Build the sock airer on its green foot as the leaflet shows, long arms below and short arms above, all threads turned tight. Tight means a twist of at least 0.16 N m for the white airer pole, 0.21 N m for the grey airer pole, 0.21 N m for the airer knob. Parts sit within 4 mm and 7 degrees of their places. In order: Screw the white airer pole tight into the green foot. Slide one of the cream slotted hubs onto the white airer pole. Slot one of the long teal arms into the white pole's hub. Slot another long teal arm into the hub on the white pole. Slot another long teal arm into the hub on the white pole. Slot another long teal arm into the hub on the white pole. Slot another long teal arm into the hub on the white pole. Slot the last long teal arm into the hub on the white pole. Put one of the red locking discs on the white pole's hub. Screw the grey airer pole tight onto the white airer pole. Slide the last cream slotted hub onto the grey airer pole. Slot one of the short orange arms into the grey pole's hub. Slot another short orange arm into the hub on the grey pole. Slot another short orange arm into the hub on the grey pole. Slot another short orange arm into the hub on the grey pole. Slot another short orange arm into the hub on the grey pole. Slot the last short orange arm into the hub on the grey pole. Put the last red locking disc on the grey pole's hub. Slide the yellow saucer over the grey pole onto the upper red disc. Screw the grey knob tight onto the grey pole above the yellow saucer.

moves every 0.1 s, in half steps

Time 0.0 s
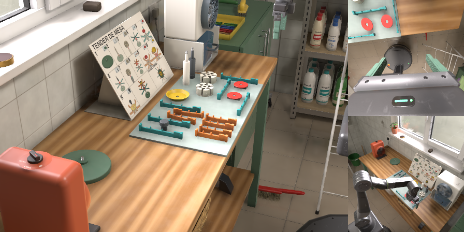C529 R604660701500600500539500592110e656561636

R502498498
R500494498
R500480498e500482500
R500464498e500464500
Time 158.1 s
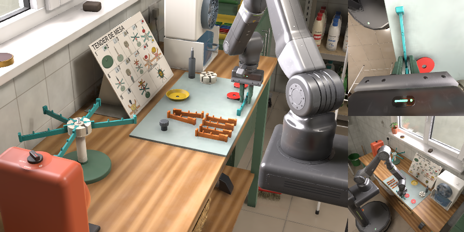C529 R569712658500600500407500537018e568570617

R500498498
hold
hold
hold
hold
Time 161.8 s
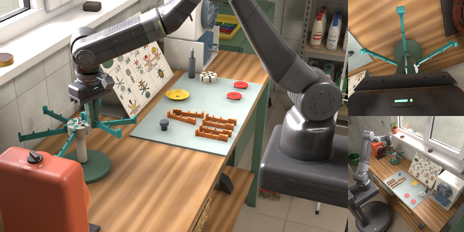C529 R444671545501600500434501425005e526568539

R494504496
R500500500
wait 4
R504498502
R504496504
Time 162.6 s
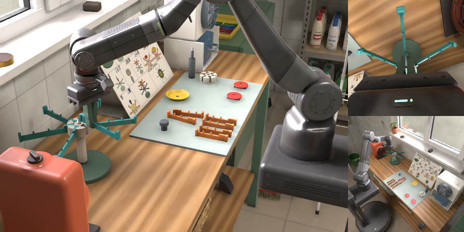C529 R443672544500600500434500425005e525568539

R504496504
hold
hold
hold
R502502500
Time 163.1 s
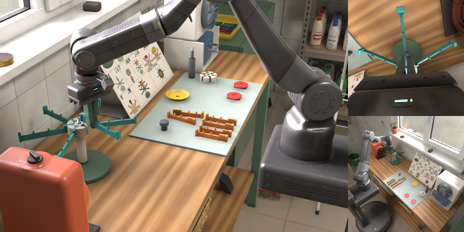C529 R444671545500600500434500425005e525568539

R502506498498502500500
R504510498
R504510502500502500500
R502510502
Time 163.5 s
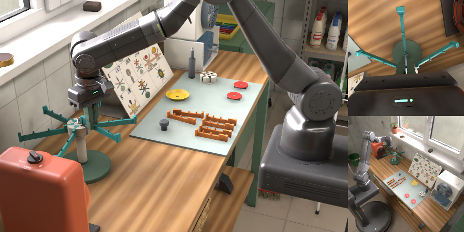C529 R444674545500600500433500426005e524569539

R502508500
R502508500
R504510502
R504510502
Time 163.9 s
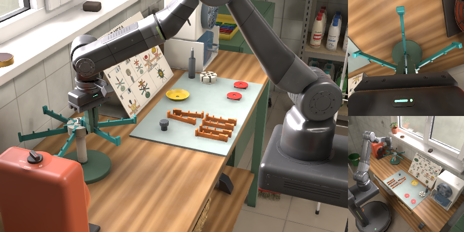C529 R444676544500600500433500426005e523570539

R502508502
R502508500
R502508500
R504508502
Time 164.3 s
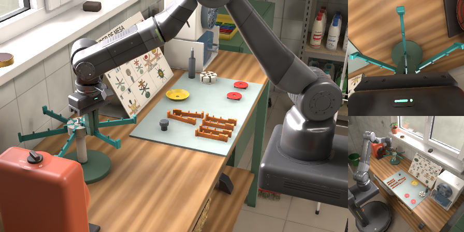C529 R444678544500600500433500426005e523571539

R504510502
R502510502
R502508500
R502506500
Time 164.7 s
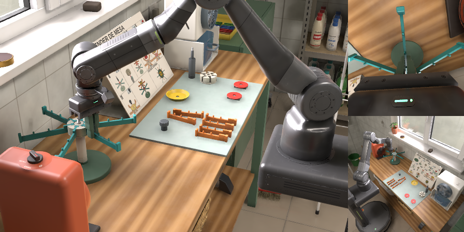C529 R444681544500600500433500426005e522571539

hold
R502498502
hold
hold
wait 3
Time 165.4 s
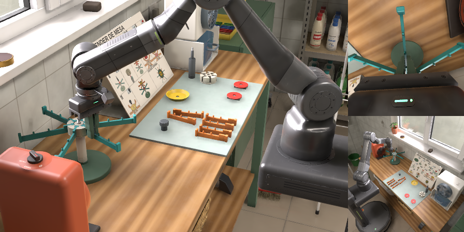C529 R444681544500600500433500426005e521572539

R502498498500506500500
R500498496500512500500
R496498494500518500500
R494498494500522500500
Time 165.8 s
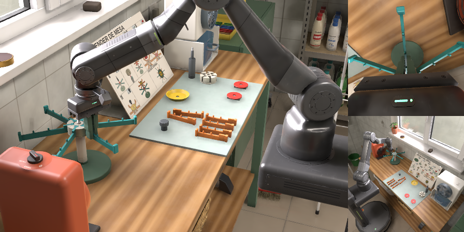C529 R443681543500600500427500432005e521572538

R494498494500520500500
R496498496500514500500
R498498500498508502500
hold
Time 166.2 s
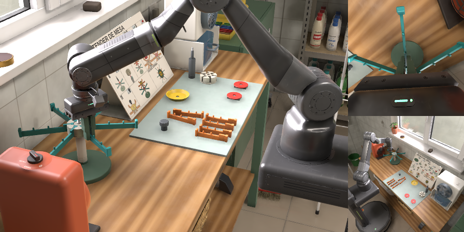C529 R441681542500600500420500440005e520573538

R504498502500500500500
hold
R502498500
R502498500500500500513
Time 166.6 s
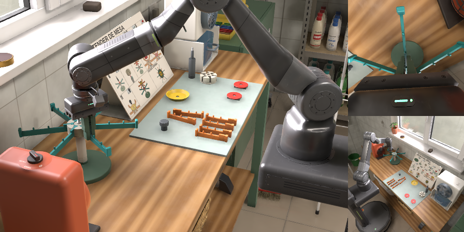C529 R441681542500600500420500440005e520573537

hold
hold
hold
hold
hold
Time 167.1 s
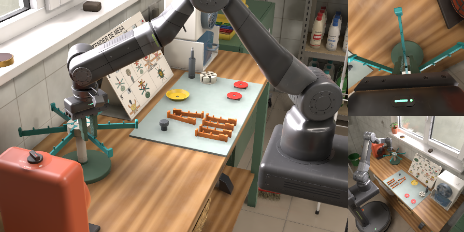C529 R441681542500600500420500440018e520573537

R502486502
R502472502
R504460502
R508454506500502500500
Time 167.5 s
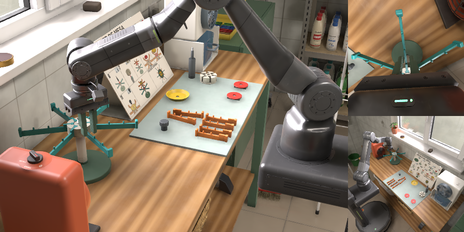C529 R441676542500600500420500440018e522571538

R518460518500508500500
R530472530500514500500
R546484546500522500500
R560490562500528500540
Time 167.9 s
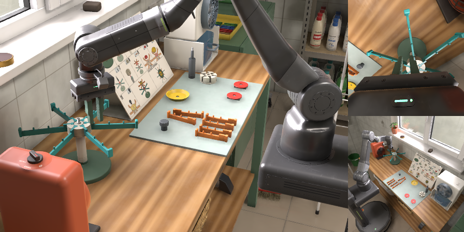C529 R447670549500600500414500449018e528565541

R574496578500536500540
R582498586500540500540
R586500590500544500540
R586500590500546500525
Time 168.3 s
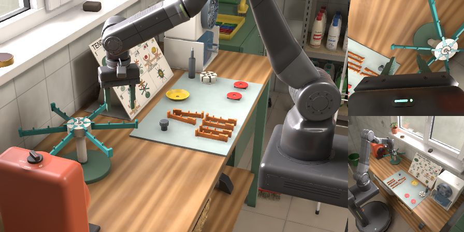C529 R464670567500600500403500476066e538557550

R586506588500548500500
R586512588500548500500
R586518590500548498500
R586524590500550498500
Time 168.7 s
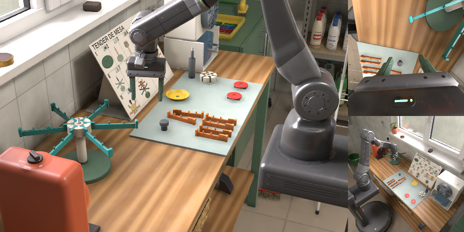C529 R482672586500600499401500513072e547553558

R586528590502552498500
R586528588502554500500
R586526588502554500500
R586528588500556500500
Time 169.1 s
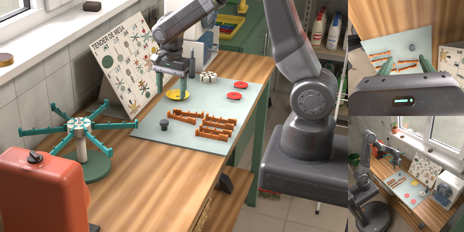C529 R501679606499600499414500551072e552552568

R586528588500556498500
R586528590502558498500
R584528590502558498500
R584528588500558500500
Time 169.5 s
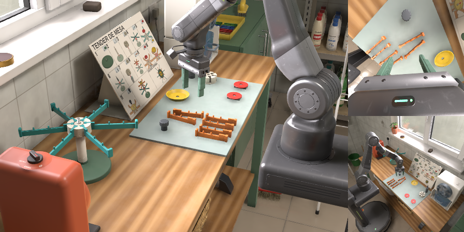C529 R519685625500600499444501583072e555554580

R584528588502558500500
R586528590502558498500
R584528590502558498500
R584528588500556498500
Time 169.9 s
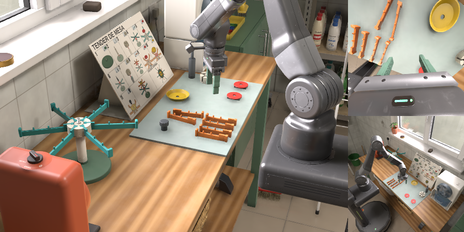C529 R538691645500600499486501599072e559558595

R582528586500554500500
R578530582502550500500
R566530568502542498500
R552530554502532498500
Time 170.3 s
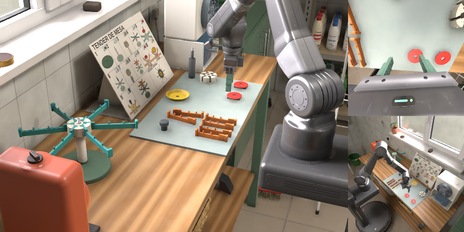C529 R555698663499600499523501597072e565564609

R534524536502522498500
R520518520502514500500
R508510508
R502502502500502500500
